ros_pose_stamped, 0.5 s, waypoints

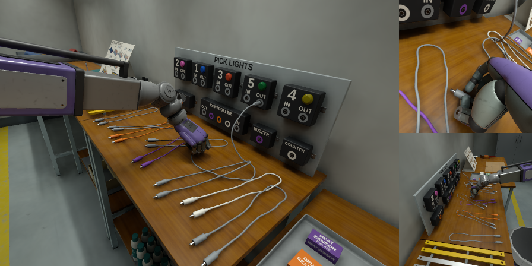R 724 -10 5, 21 17 -96, 38 -92 -8, 0, tips 18 36 102, 19 59 103, 6 36 85, -9 31 77, -18 32 69. Base. Camera 311 -461 390, 61 65 -46, 75 -66 6
pose: {position: {x: 0.7243, y: -0.0101, z: 0.0055}, orientation: {x: -0.973, y: -0.186, z: -0.120, w: 0.066}}
gripper: {position: 0.0000}
thumb: {thumb_x: 0.0176, thumb_y: 0.0357, thumb_z: 0.1024}
index: {index_x: 0.0189, index_y: 0.0593, index_z: 0.1027}
middle: {middle_x: 0.0063, middle_y: 0.0356, middle_z: 0.0848}
ring: {ring_x: -0.0086, ring_y: 0.0308, ring_z: 0.0769}
little: {little_x: -0.0181, little_y: 0.0319, little_z: 0.0691}
base: {forward: 0.0000, left: 0.0000, turn_left: 0.000}

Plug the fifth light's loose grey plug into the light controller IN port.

pose: {position: {x: 0.7245, y: -0.0094, z: -0.0083}, orientation: {x: -0.973, y: -0.185, z: -0.116, w: 0.068}}
thumb: {thumb_x: 0.0175, thumb_y: 0.0339, thumb_z: 0.1037}
index: {index_x: 0.0187, index_y: 0.0615, index_z: 0.1039}
middle: {middle_x: 0.0062, middle_y: 0.0360, middle_z: 0.0870}
ring: {ring_x: -0.0083, ring_y: 0.0309, ring_z: 0.0769}
little: {little_x: -0.0182, little_y: 0.0323, little_z: 0.0706}
base: {forward: 0.0002, left: -0.0001, turn_left: 0.000}
